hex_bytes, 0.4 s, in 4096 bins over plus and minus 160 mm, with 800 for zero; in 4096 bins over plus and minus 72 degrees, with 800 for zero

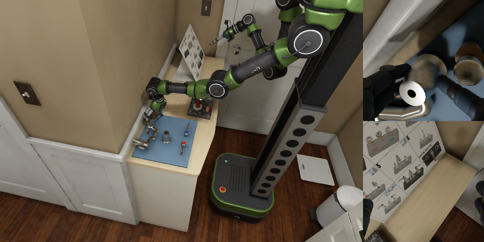R 299 701 1465, -33 77 55, 85 0 52, 126, tips 0 -75 146, 12 74 147, -12 74 147. L -132 937 915, -35 91 -23, 76 42 49, 31, tips 0 24 144, 12 -23 146, -12 -24 146. Base. Camera 988, 3 71 70, 100 -5 0

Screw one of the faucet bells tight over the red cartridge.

8C67FF7068008008000008008008008008008008008008008027806DD800800800DF8800800800800800800800800800800800800
